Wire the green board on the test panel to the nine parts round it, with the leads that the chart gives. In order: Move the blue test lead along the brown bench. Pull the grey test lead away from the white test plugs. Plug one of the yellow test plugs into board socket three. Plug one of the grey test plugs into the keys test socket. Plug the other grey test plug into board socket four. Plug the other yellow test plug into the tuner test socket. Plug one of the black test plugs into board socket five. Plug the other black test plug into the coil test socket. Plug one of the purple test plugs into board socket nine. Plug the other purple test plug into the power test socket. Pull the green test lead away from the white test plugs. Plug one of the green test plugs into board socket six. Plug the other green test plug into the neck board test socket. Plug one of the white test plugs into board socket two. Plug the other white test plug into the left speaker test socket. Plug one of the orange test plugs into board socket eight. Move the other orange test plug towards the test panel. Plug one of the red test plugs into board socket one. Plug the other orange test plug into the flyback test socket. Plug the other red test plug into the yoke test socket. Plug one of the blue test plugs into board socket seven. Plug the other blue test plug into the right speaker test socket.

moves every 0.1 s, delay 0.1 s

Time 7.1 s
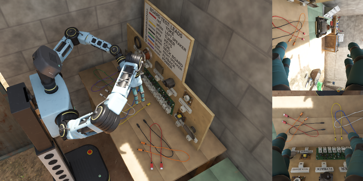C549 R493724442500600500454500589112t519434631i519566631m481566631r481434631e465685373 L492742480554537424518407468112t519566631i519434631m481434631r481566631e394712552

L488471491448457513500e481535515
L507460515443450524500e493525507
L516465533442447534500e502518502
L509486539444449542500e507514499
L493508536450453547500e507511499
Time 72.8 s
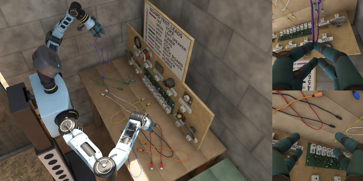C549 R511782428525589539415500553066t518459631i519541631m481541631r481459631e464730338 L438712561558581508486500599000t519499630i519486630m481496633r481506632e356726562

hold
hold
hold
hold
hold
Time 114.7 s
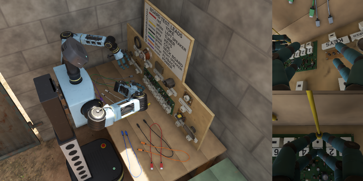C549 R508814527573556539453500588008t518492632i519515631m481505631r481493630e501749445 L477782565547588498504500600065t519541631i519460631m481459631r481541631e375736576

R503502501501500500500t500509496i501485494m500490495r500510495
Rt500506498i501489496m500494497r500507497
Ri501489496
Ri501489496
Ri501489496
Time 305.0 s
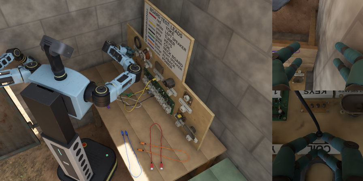C549 R488767577573556539453500588007t518492631i519515632m481506630r481494630e493739494 L316782551538588528442499581065t519540631i519459631m481459631r481541631e281725460

R503500500
R503500500
R503500500
R503499500
hold
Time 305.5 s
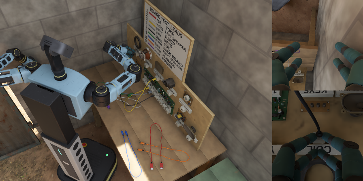C549 R489767578573556539453500588007t518492631i519515632m481506630r481494630e493739494 L316782551538588528442499581065t519540631i519459631m481459631r481541631e281725460

R502499499
hold
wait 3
R501500500
Rt500506498i500488495
R502500500
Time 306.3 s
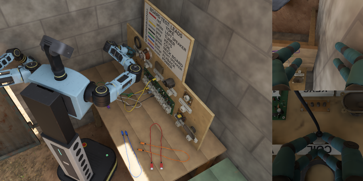C549 R490767578573556539453500588007t518492631i519515632m481506630r481494630e493739494 L316782551538588528442499581065t519540631i519459631m481459631r481541631e281725460

hold
R502499499t500504498i500493497m500492496r500509496
Rt500506498i500491496m500489495r500511495
R501499499t500507497i500489495m500487494r500513494 Lr500500499
Rt500508497i500487494m500486493r500514493 Lr500500499
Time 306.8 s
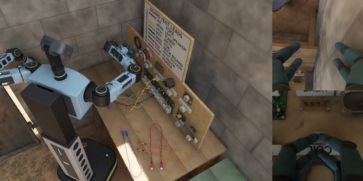C549 R491767578573556539453500588000t518496629i519508629m481506630r481494630e493739494 L316782551538588528442499581065t519540631i519459631m481459631r481541631e281725460

Rt500509495i500485492m500484491r500517491 Lr500501500
Rt500508496i500487493m500485492r500515492 Lr500501500
Rt500501500i500497499m500496498r500504498
Rt500498501i500501500m500499499r500501499 Lr500501500
Rr500501499
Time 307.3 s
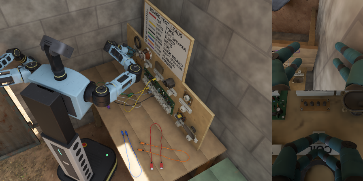C549 R491767578573556539453500588000t518497629i519508629m481506630r481494630e493739494 L316782551538588528442499581065t519540631i519459631m481459631r481540631e281725460

hold
Rt500501499i500497499m500496498r500504498 Lr500502500
Rt500506496i500489495m500489494r500511494
Rt500510495i500484492m500484491r500516491
Rt500507496i500488494m500487493r500513493
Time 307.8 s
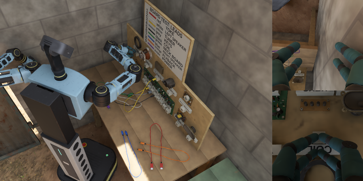C549 R491767578573556539453500588000t518496629i519508629m481506629r481494630e493739494 L316782551538588528442499581065t519540631i519459631m481459631r481541631e281725460

Rt500497502i500502502m500503502r500497502 Lr500501500
Rt500498502i500501502m500502502r500498502
Ri500501502
Ri500498501m500499501r500501501
Ri500497500
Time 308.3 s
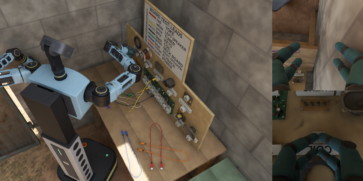C549 R491767578573556539453500588000t518494631i519509631m481508631r481492631e493739494 L316782551538588528442499581065t519540631i519459631m481459631r481541631e281725460

Rt500499500i500500499m500501500r500500499
Rt500504498i500493496m500494496r500507496
Rt500510495i500486492m500486492r500514492
Rt501513494i500481491m500482490r500518490
Rt500506498i500490496m500491496r500510496
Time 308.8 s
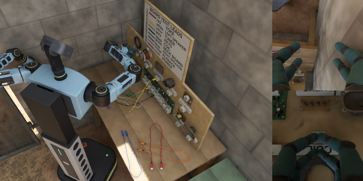C549 R491767578573556539453500588000t518494630i519507630m481507630r481494630e493739494 L316782551538588528442499581065t519540631i519459631m481459631r481541631e281725460

Rt500501499i500498499m500498499r500502499
Rt500500499i500498499m500499499
Rt500501499i500498499r500502499
hold
hold
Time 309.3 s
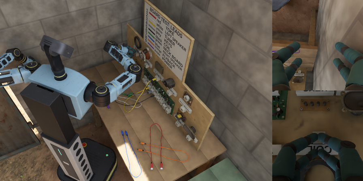C549 R491767578573556539453500588000t518494630i519507630m481507630r481494630e493739494 L316782551538588528442499581065t519540631i519459631m481459631r481541631e281725460

hold
Rm500497499
hold
hold
hold
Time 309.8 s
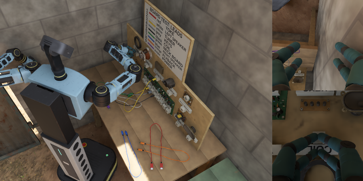C549 R491767578573556539453500588000t518494630i519507630m481507630r481494630e493739494 L316782551538588528442499581065t519540631i519459631m481459631r481541631e281725460

hold
Lr500500499
Lr500500499
Lr500501500
Ri500497499 Lr500501500
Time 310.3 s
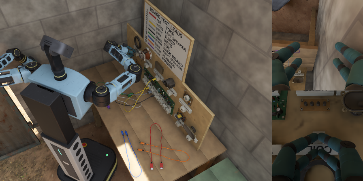C549 R491767578573556539453500588000t518494630i519507630m481507630r481494630e493739494 L316782551538588528442499581065t519540631i519459631m481459631r481540631e281725460

hold
R498502497499499501500t500497500i500502500m500501500r500498500 Lr500501500
R495505494498499503500t500486501i500513501m500513501r500486501
R490512489496498508500t500477501i500522501m500522501r500477501
R484519483494496512500t500479501i500521501m500522501r500478501
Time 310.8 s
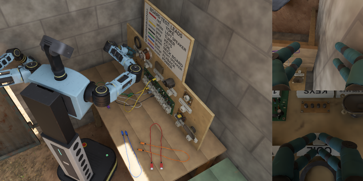C549 R490768577572558539452500588011t518486631i519513631m481513631r481488631e494740493 L316782551538588528442499581065t519540631i519459631m481459631r481541631e281725460

R478526478491495516500i500514500m500514500
R473532474489493519500
R470535472487493520500t500499500r500498500 Lr500502500
R468537471486492521500i500500499
R468538470485493521500
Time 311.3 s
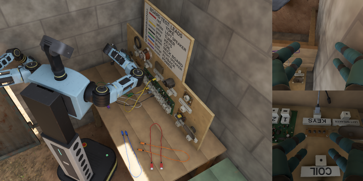C549 R481778570557574536447500585045t518469631i519530631m481530631r481470631e497745490 L316782551538588528442499581065t519540631i519459631m481459631r481541631e281725460

R468539470485493521500
R469537471485493520500 Lr500501500
R472534474486493519500i500500501
R477527479489495515500
R483520485492496511500e500508496
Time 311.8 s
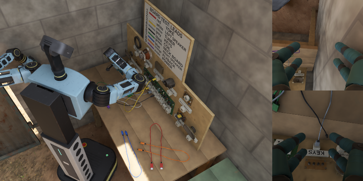C549 R467794558529593523438500578045t518469631i519530631m481531631r481470631e498752486 L316782551538588528442499581065t519540631i519459631m481459631r481541631e281725460

R489512490495498507500
hold
hold
hold
hold
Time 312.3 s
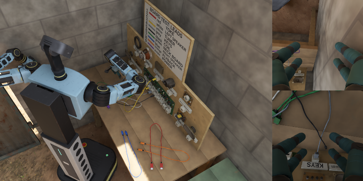C549 R464799555521596518436500577045t518469631i519530631m481531631r481470631e498755485 L316782551538588528442499581065t519540631i519459631m481459631r481542631e281725460

R501501499501498499500t500504500i500496500m500497500r500504500
R502503500502496498500t500512500i500488500m500488500r500512500 Lr500500499
R504506500504493495500t500512500 Lr500500499
R506509500506490493500t500503499i500495499m500496499r500505499
R507512501509486491500t500507497i500488496m500489497r500511496 Lr500501500
R508514501511483490500t500503499i500496499m500497499r500504499
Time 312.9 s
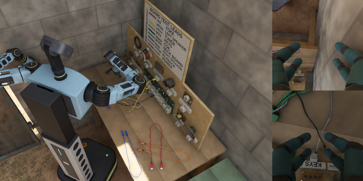C549 R464800555523595521433500574024t518480631i519520632m481521631r481479631e499755483 L316782551538588528442499581065t519540631i519459631m481459631r481540631e281725460

R509516501512481490500t500508499i500490498m500491498r500510498
R510517500513481490500t500509498i500487496m500487496r500513496
R510517500514481491500t500498501i500503501m500503501r500497501 Lr500502500
R510517499514481492500i500508503m500505503
R509516499514482493500i500510503r500491503
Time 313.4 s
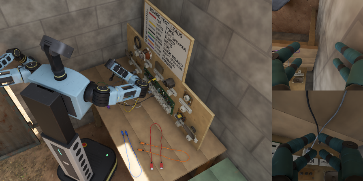C549 R468806557528587541418500557003t518489629i519508628m481510628r481491628e504757476 L316782551538588528442499581065t519540631i519459631m481459631r481541631e281725461

R508514499512484494500r500495502
R506511498510487496500
R505508498507491497500m500501500 Lr500501500
hold
R501502499502497499500
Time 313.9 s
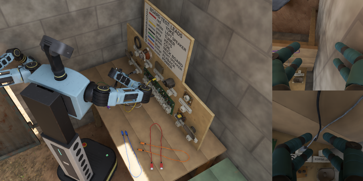C549 R471811557524576561407500536019t518482631i519518631m481518631r481482631e508758467 L316782551538588528442499581065t519540631i519459631m481459631r481541631e281725461

hold
hold
hold
R500501500501500500500
R500504501
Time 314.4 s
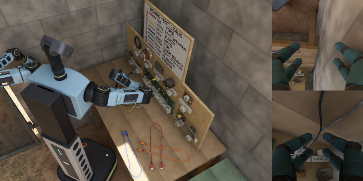C549 R471812557523575563406500534020t518482631i519518631m481518631r481482631e508758466 L316782551538588528442499581065t519540631i519459631m481459631r481541631e281725461

R499509503502500500500
R499513504503500499500
R498516505503500499500
R498517506503500499500
R498514505503500499500
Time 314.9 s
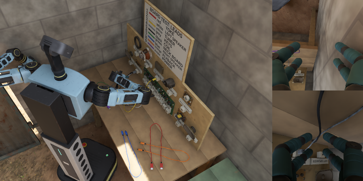C549 R471816559523573565406500534020t518482631i519518631m481518631r481482631e507760466 L316782551538588528442499581065t519540631i519459631m481459631r481541631e281725461

R499511503
hold
hold
R500501500
hold
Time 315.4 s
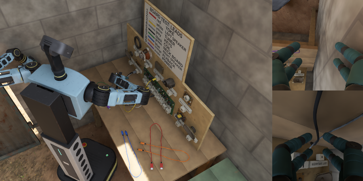C549 R471820560524571566406500534020t518482631i519518631m481518631r481482631e505763467 L316782551538588528442499581065t519540631i519459631m481459631r481541631e281725461

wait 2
Rt500504500i500495500m500495500r500505500 Lr500500501
Lr500500501
Rt500504500m500495500r500505500 Lr500499500
Rt500504500i500495500m500494500r500505500
Rt500504500i500495500m500495500r500505500 Lr500500499
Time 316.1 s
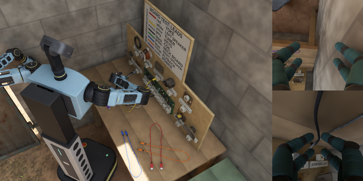C549 R471820561524571566406500534012t518486631i519514631m481514631r481486631e505763467 L316782551538588528442499581065t519540631i519459631m481459631r481541632e281725461

Rt500504500i500495500m500495500r500505500
Rt500504500i500495500m500494500r500505500
Rt500504500i500495500m500494500r500505500
Rt500505500i500495500m500494500r500505500
Rt500505500i500494500m500494500r500506500
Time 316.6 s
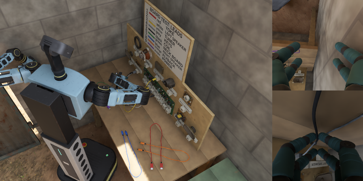C549 R471820560524571566406500534002t518491631i519509631m481507631r481492631e505763467 L316782551538588528442499581065t519540631i519459631m481459631r481540631e281725461

Rt500506499i500493499m500494499r500507499
Rt500505498i500493497m500493497r500506497
Rt500510496i500486494m500486494r500513494
Rt500514494i500481490m500480490r500519490 Lr500502500
Rt500515493i500479489m500479489r500521489
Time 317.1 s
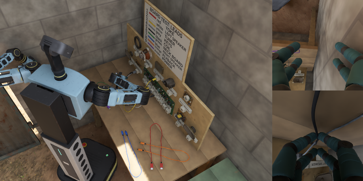C549 R471820560524571566406500534000t518492632i519507633m481505633r481494633e505763467 L316782551538588528442499581065t519540631i519459631m481459631r481540631e281725461

Rt500514493
hold
hold
hold
hold
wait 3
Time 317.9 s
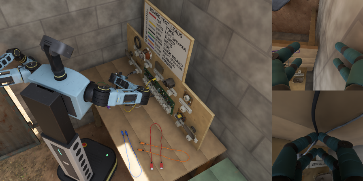C549 R471820560524571566406500534000t519494632i519507632m481504633r481494632e505763467 L316782551538588528442499581065t519540631i519459631m481459631r481541631e281725461

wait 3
R500499499
R499496497500501500500
R498491496500503500500
R497482493500507500500e501495504
R496473490500510500500e501494506
R495464486501514500500e500493508
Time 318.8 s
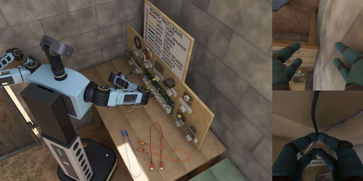C549 R470819560525571566406500535000t519494632i519507632m481504633r481494632e505762468 L316782551538588528442499581065t519540631i519459631m481459631r481541631e281725461

R494458484500516500500
R493454482500518500500
R492455481500519499500
R492461477500520499500
R493469475500520499500 Lr500501499
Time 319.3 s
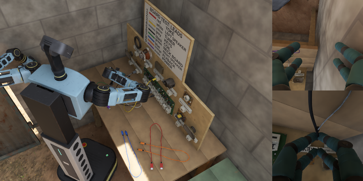C549 R468804554537571560415500552000t519494632i519506632m481504633r481494632e505760471 L316782551538588528442499581065t519540631i519459631m481459631r481541631e281725461

R493482471500521500500
R493493468500521499500
R491505469500519499500
R491514472500515499500
R489522477500511500500
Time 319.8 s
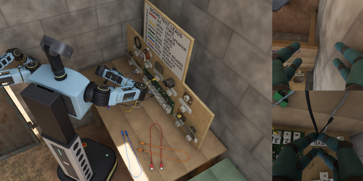C549 R465795543553571547433500575000t519494632i519506632m481504633r481494632e501762476 L316782551538588528442499582065t519540631i519459631m481459631r481541631e281725461

R488528481 Lr500502500
R487532485
R486535487e490514499
R486536489499501500500e489513500
R486536489 Lr500502500
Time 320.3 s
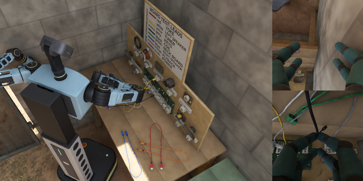C549 R461806536557571542441500581000t519494632i519506632m481504633r481494632e496769476 L316782551538588528442499582065t519540631i519459631m481459631r481541631e281725461

R487533490
R488528491
R491522492
R493515494 Lr500501500
R497509496
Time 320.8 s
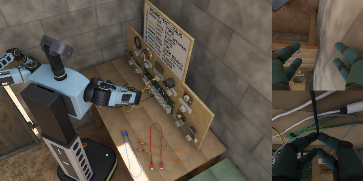C549 R456819532558571541441501581000t519494632i519506632m481504633r481494632e492774476 L316782551538588528442499582065t519540631i519459631m481459631r481542631e281725461

Lr500501501
hold
hold
R500500499 Lr500499500
hold
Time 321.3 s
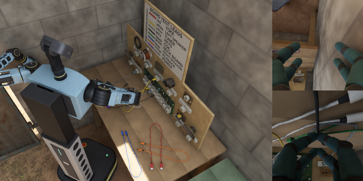C549 R455821532557571541441501581000t519494632i519506632m481504633r481494632e491775475 L316782551538588528442499581065t519540631i519459631m481459631r481542632e281725461

hold
hold
R500500499501500500500i500481490m500481489r500520490 Lr500499499
Rt500504497i500491495m500491494r500510494
Rt500488499i500509498m500510498r500491498
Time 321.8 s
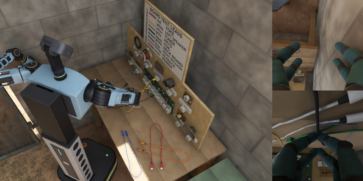C549 R455821532557571541441501581000t519494632i519506632m481504633r481494632e491775475 L316782551538588528442499581065t519540631i519459631m481459631r481541632e281725461

Rt500481500i500522500m500524499r500478499
Rt500477500i500525500m500524500r500477500 Lr500501500
Rt500485500i500518500m500518500 Lr500502500
Ri500508499
Lr500502500
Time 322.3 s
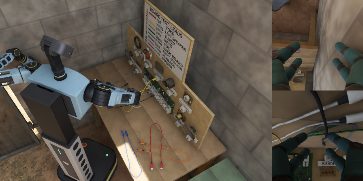C549 R455821532557571542441500581041t519471631i519528632m481527632r481473632e491775475 L316782551538588528442499581065t519540631i519459631m481459631r481540631e281725461

hold
Rt500501500 Lr500502500
hold
hold
R501499499
R501496499
